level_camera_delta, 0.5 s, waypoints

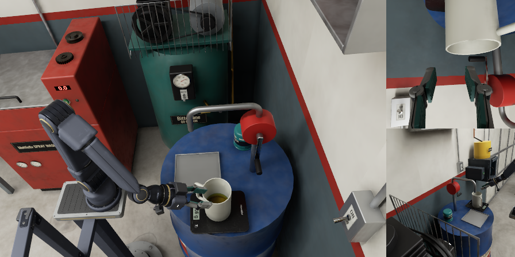R -43 849 450, 79 57 21, -25 0 97, 43. Camera 1073, -7 75 66, 100 9 0

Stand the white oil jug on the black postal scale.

R469486501500499500528
